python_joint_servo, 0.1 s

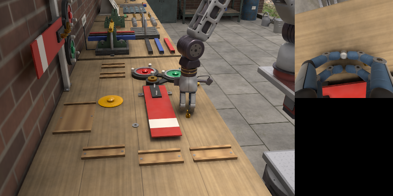R joints -15 41 110 0 30 -65, 790 136 0, -1 0 -100, 17 98 -1, 13, tips 18 -14 130, 18 14 130, -18 11 129, -18 -11 129. Torso joints 404. Base. Camera 1018 1017 522, -7 -88 -47, -100 9 -1
arm.servo_j([-0.263, 0.710, 1.919, -0.004, 0.521, -1.131])
arm.gripper.move(0.013)
arm.move_thumb(0.018, -0.014, 0.130)
arm.move_index(0.018, 0.014, 0.130)
arm.move_middle(-0.018, 0.011, 0.129)
arm.move_ring(-0.018, -0.011, 0.129)
torso.move(0.404)
base.move(0.000, 0.000, 0.000)

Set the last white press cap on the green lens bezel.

arm.servo_j([-0.263, 0.706, 1.919, -0.005, 0.524, -1.130])
arm.gripper.move(0.000)
arm.move_thumb(0.018, -0.010, 0.127)
arm.move_index(0.018, 0.005, 0.126)
arm.move_middle(-0.018, 0.005, 0.125)
arm.move_ring(-0.018, -0.004, 0.125)
